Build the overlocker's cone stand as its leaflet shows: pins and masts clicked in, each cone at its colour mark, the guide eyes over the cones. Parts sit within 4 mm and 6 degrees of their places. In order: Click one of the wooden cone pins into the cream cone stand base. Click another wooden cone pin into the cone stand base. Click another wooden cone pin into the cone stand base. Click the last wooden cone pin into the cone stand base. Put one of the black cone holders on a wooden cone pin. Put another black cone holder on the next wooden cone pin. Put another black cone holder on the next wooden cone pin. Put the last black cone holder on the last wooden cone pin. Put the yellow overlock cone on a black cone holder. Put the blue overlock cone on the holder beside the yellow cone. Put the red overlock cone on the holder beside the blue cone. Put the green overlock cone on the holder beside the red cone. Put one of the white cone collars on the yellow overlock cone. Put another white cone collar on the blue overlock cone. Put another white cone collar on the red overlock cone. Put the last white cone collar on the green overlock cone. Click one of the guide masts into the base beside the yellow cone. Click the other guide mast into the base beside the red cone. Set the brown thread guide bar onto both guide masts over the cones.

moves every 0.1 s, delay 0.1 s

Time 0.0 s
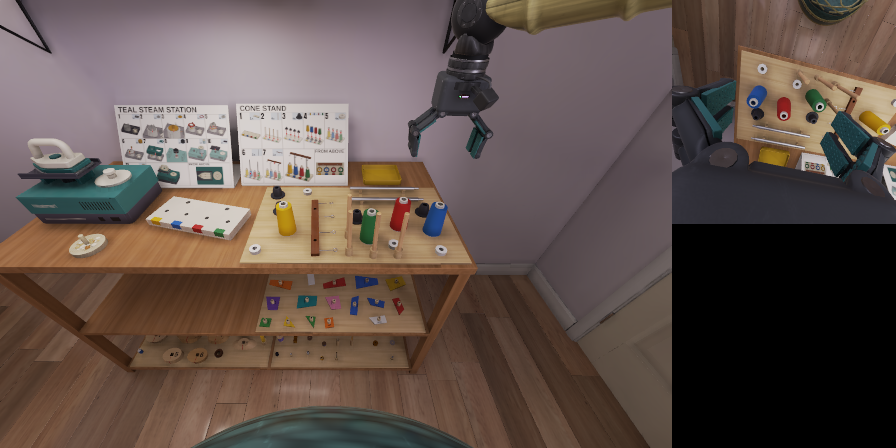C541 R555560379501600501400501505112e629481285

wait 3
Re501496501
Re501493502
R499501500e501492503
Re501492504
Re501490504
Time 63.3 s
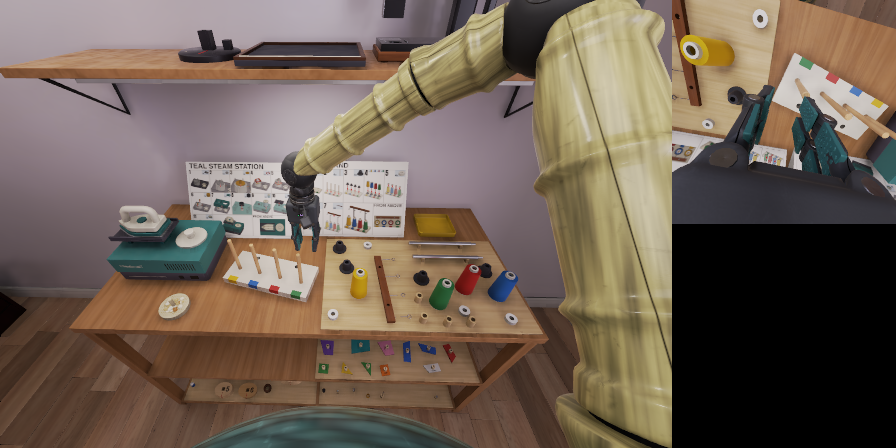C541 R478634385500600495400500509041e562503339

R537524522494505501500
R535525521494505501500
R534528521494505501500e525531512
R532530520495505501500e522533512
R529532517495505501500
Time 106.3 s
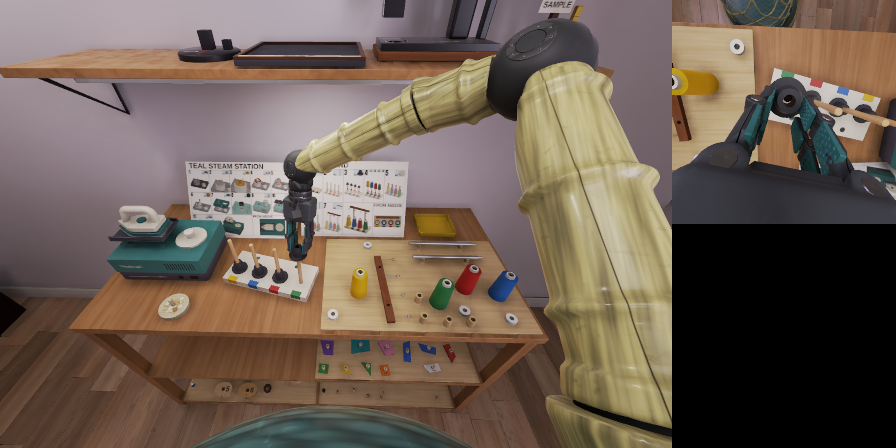C541 R471636383493597475404500527033e566517347

R500529501e497517508
R500535501e495521510
R499539500e493522510
R499540500e491523510
R500538500e491523509
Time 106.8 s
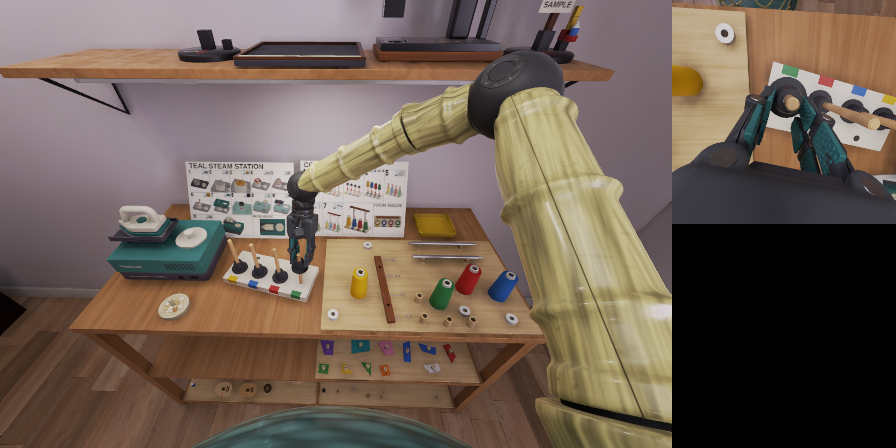C541 R471653384492597476404499528033e563527351

R500534500e492521508
R500526500e494517506
R500517501501499500510
R501508500
hold
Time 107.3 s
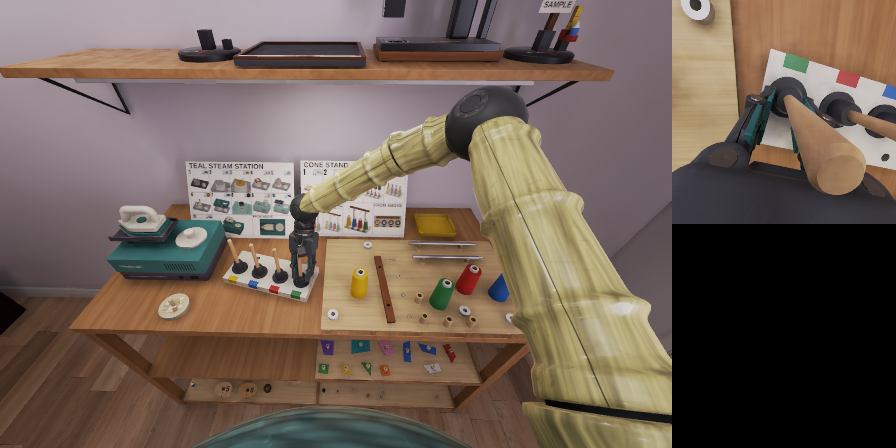C541 R470670384492597476404499527036e559537355

hold
hold
hold
R500489500
R499476500
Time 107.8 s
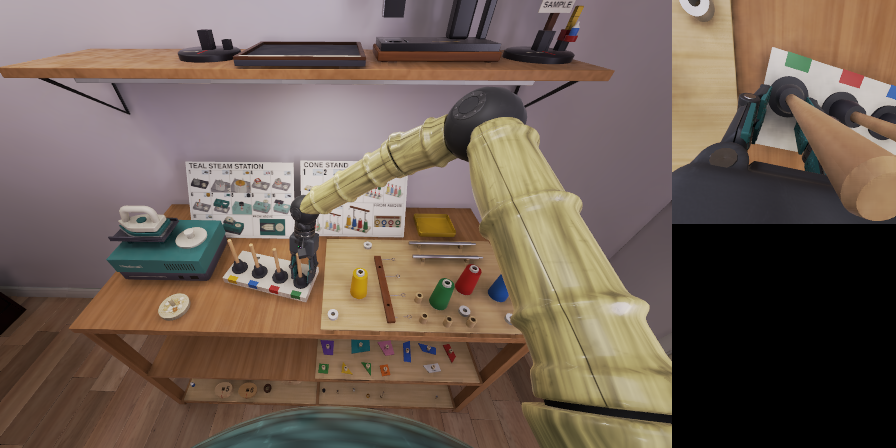C541 R470670384492597476404499527043e559537355

R499462500e507477492
R499452500e510472489
R500448499e510469487
R502447498501500499507e511468485
R510449498503500499500e515465482
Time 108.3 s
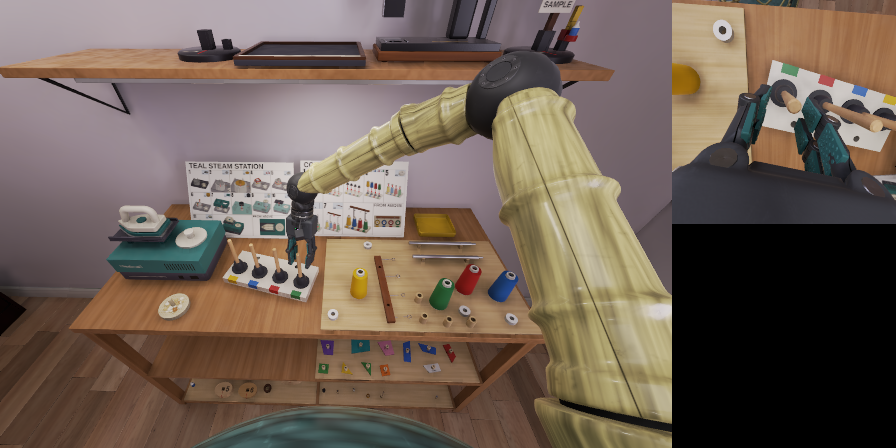C541 R470649384492597477404499527043e563524350

R520454495504500498507e520463479
R534465492504500498500e527466477
R544479489505500498506e533471477
R549493488505500498500e534476478
R551502488505500498500e531481479
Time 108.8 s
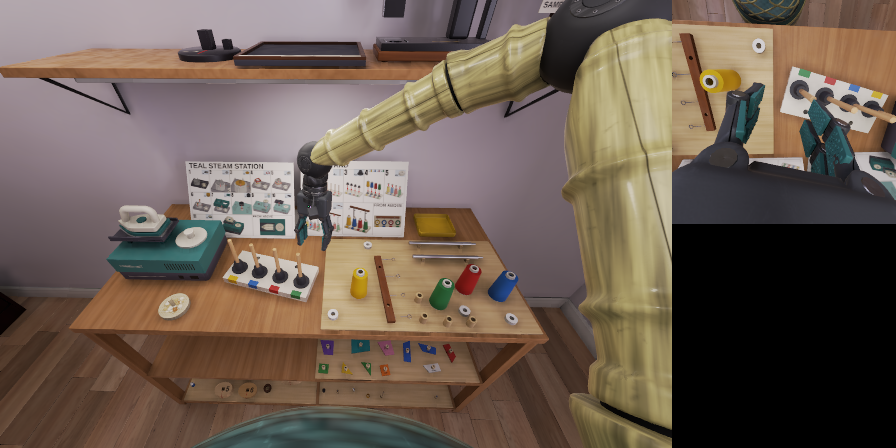C541 R485627381495599485404499527063e577505338

R550510488505500497500e528485481
R548517488506500497500e524489484
R541526490505500498500e515495491
R533532492504500498503e504500499
R519530496503500498500e496503504
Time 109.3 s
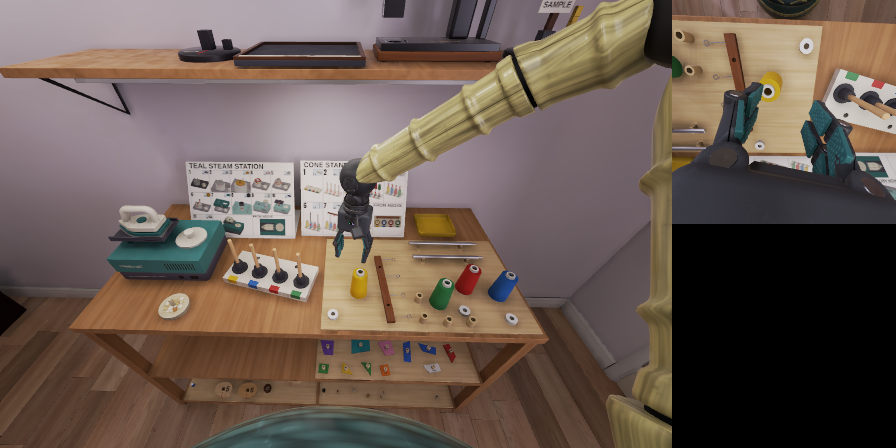C541 R511635375498600496404499527062e591498330

R507523499502500498500e491504506
R502512499e492502504
R500503499e497499501
R500500499501500500500e499499500
hold
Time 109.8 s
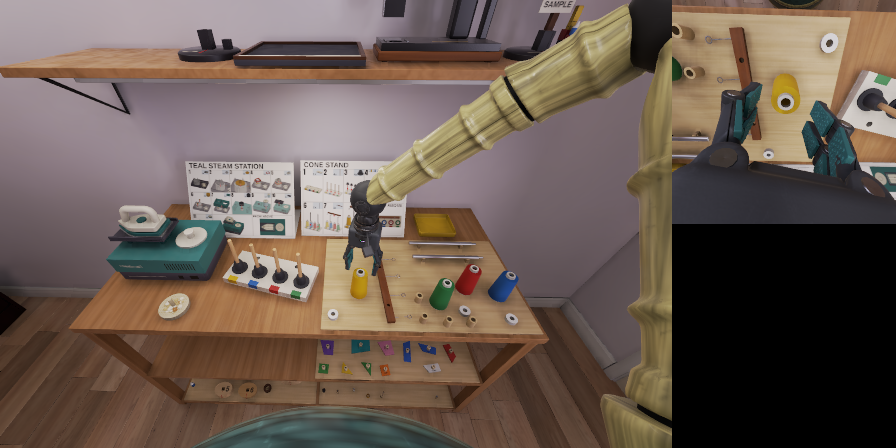C541 R517645374500600499404500527065e589499331

hold
hold
R499499500
hold
R499499501
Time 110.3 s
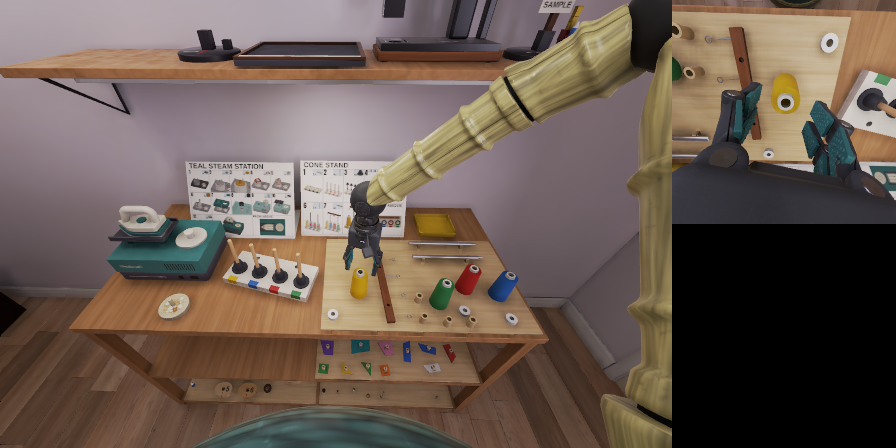C541 R517645373500600500404500527065e589499331

hold
R499500500
hold
hold
R499508499
R498517499
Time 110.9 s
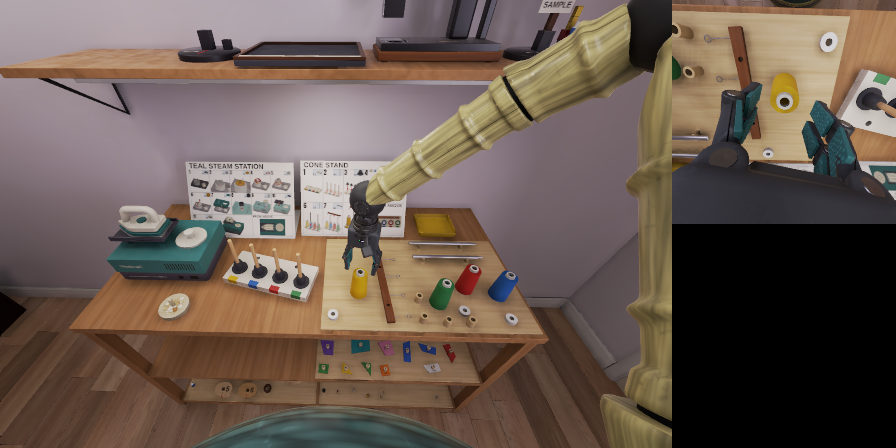C541 R516645374500600500404500527065e588499331

R499524500
R500526500e492515513
R500523499
R500518500500500500500
R500510500
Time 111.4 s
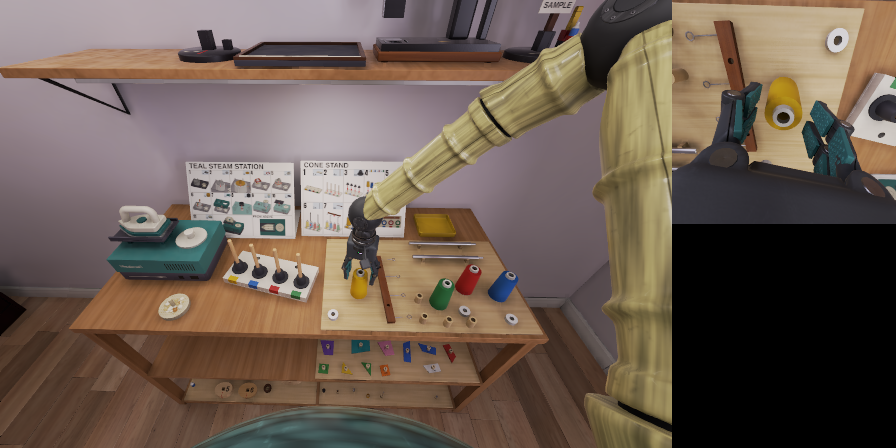C541 R516657373500600500404500527065e584505337

hold
hold
R500499500500500500468
hold
hold
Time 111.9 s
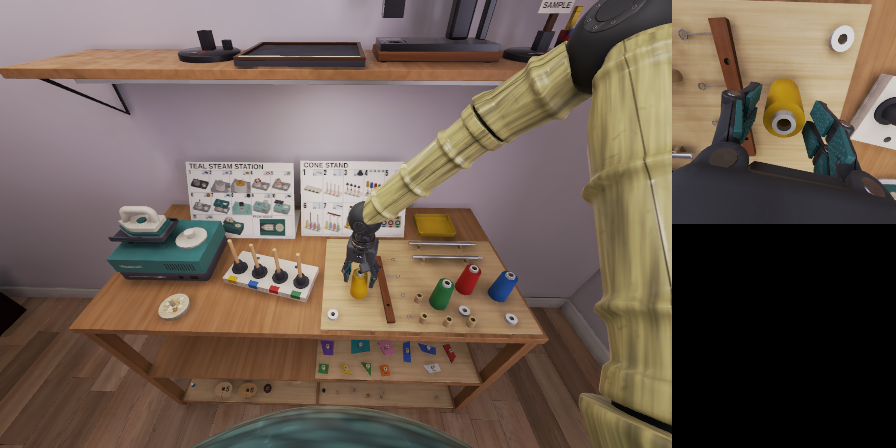C541 R516660373500600500404500527065e582507338

hold
hold
hold
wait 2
R500500499
hold
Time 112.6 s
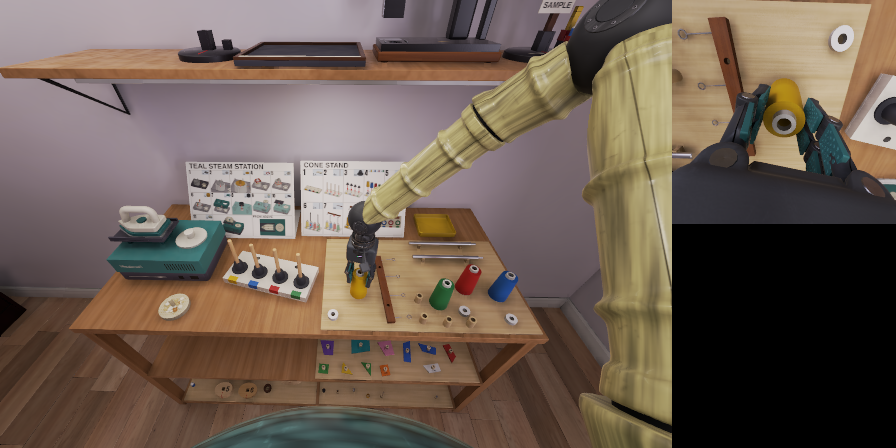C541 R516660373500600499404500527046e582507338

R500501500
hold
hold
R500490500
R500477500
R497463500e515483484
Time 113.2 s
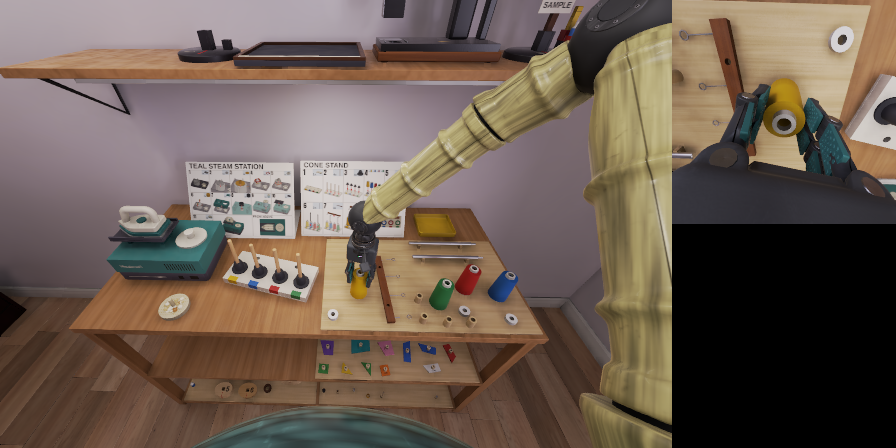C541 R516658373500600499404500527046e583506337

R495454500e517481481
R490450501e512480480
R485450503e507481482
R478453505499500500500e499484487
R471458506e491487492
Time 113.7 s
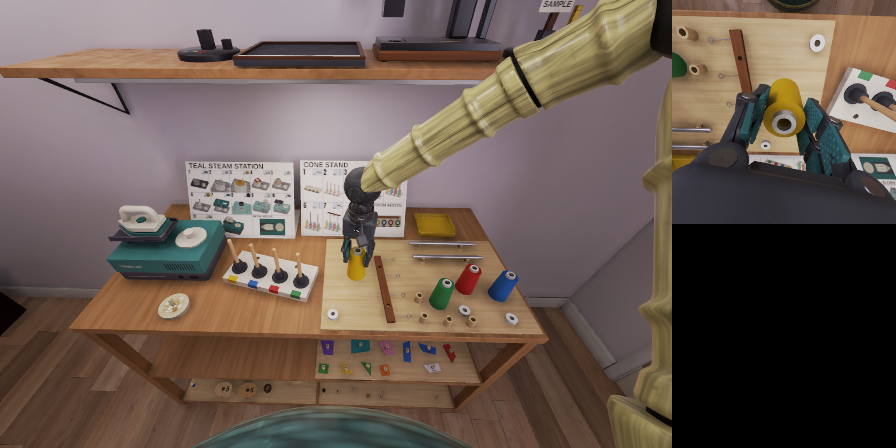C541 R512633374500600500404500527046e589494327

R463466508e481492499
R457473510e474496504
R452482512e467500509
R450490512e463504512
R449496511e461507513
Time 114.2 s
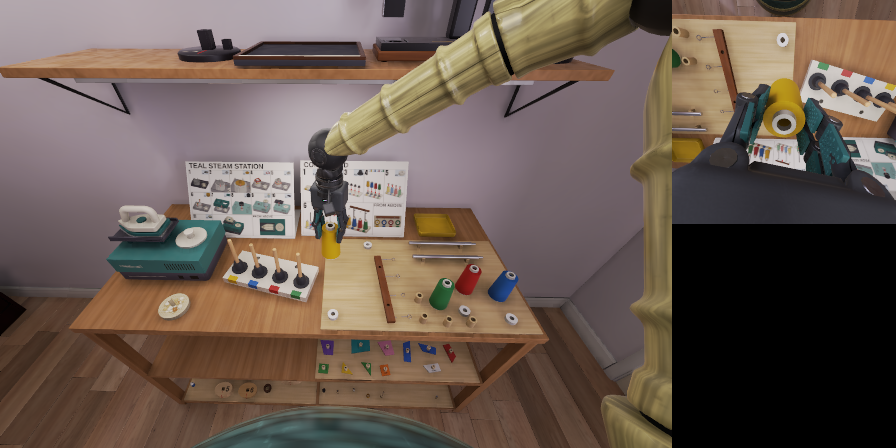C541 R491616379501600499404501527046e577490327

R449500511e460510514
R449501512e459512513
R449501512e459513511
R449501511e459514510
R449501511e459516509
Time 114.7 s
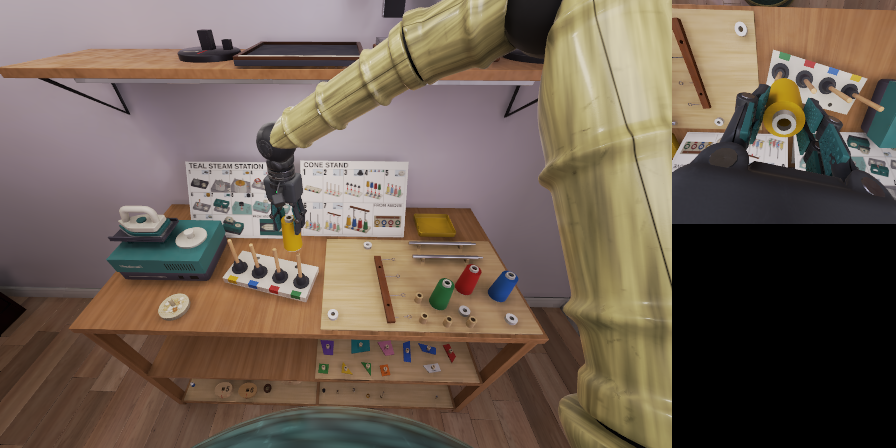C541 R463615385500600498404501527046e554496334

R449501512e458517508
R450502512e459519507
R454501510e462518505
R460501508e467516503
R472500507e476512501
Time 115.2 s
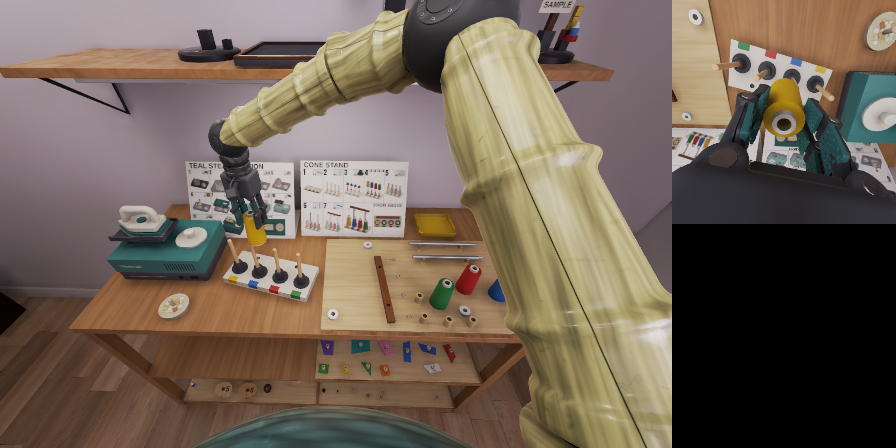C541 R435616390500600498404501527046e531507339

R482500504e485508501
R490500502
R495500502
R497500501
R497499500
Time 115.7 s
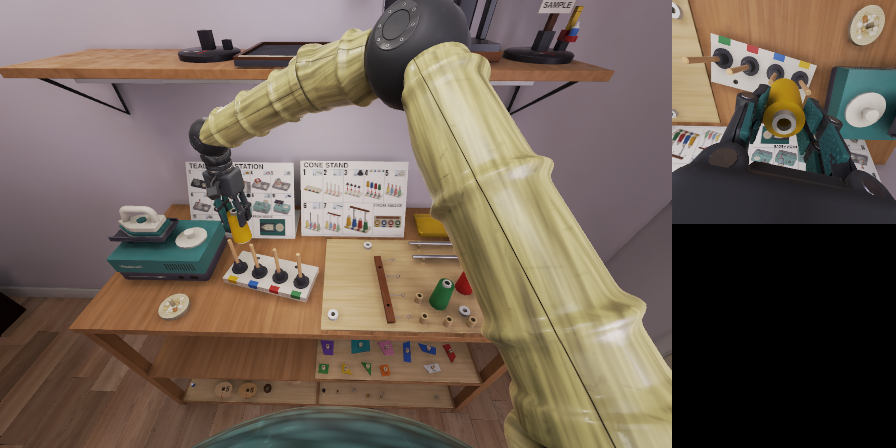C541 R425617392500600499404500527046e523511339

hold
hold
hold
R492500501
R482501501
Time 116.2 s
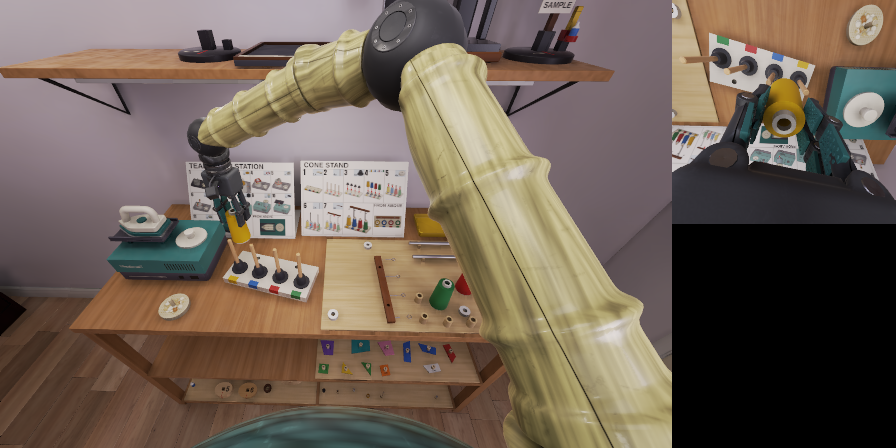C541 R424617392500600499404500527046e522511339

R475504501
R473510502
R483523501501500500500e483520504
R494535501e496525511
R500541500e503530516
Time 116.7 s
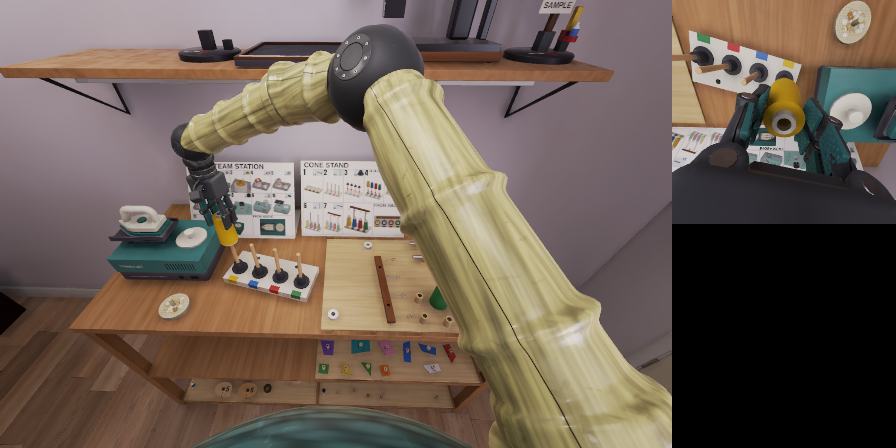C541 R413622393501600499404501527046e512519339

R501541500e501527513
R500537499500499500500e499525510
R499531499e503527511
R500523499e504523510
R501516500
